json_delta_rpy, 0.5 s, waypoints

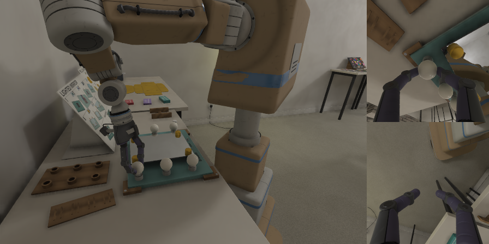R 241 -379 172, 0 0 -100, 33 95 0, 31, tips 0 -24 146, 0 24 147. L 206 409 67, -20 -7 -98, 35 -94 0, 30, tips 0 23 146, 0 -23 146. Base. Camera -188 734 425, 52 -76 -39, -82 -57 1

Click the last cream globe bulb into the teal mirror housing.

{"right": {"position": {"x": -0.4, "y": -1.5, "z": -0.4}, "rotation": {"roll": 0.1, "pitch": 0.0, "yaw": 0.0}, "thumb": {"thumb_x": 0.0, "thumb_y": 0.5, "thumb_z": 0.1}, "index": {"index_x": 0.0, "index_y": 0.8, "index_z": -0.1}}, "left": {"position": {"x": 0.4, "y": -1.2, "z": -15.2}, "rotation": {"roll": 0.0, "pitch": -0.2, "yaw": 0.0}, "grip": 0.12, "thumb": {"thumb_x": 0.0, "thumb_y": -23.5, "thumb_z": -9.6}, "index": {"index_x": 0.0, "index_y": 34.3, "index_z": -15.6}}, "base": {"forward": 0.0, "left": 0.0, "turn_left": -0.1}}
